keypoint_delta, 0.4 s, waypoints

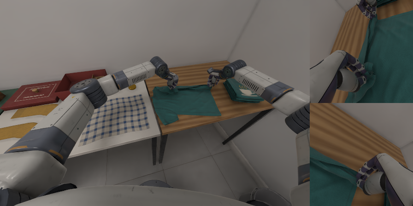R 388 459 580, 0 100 3, 8 -3 100, 0, tips 16 43 122, 21 57 126, 4 56 125, -13 52 122, -28 54 109. L 111 445 533, 3 100 3, -76 4 -65, 0, tips 17 -43 122, 22 -58 125, 4 -56 124, -12 -53 122, -28 -54 109. Base. Head 4 48. Camera 515, 0 74 67, 100 0 0

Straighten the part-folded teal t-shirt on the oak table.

R500515481500500494500500502t501510496i499490496m500498499r500499500l500500500 L479520481500500501504500495t500491496i499509497m500503499r500501500l500499500 B500500500
